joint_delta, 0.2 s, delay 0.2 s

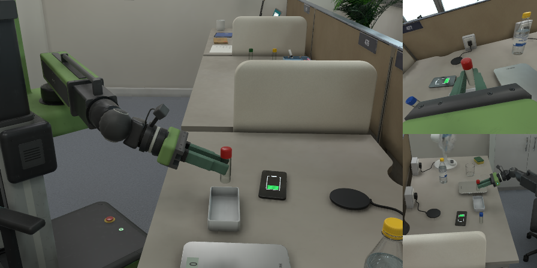R joints 103 125 65 -60 103, 79 -798 150, 66 -66 -36, -71 -71 0, 21. Torso joints 493. Camera -510 -1401 569, 61 70 -38, 75 -66 -1

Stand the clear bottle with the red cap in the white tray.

R500500501500500496 T452
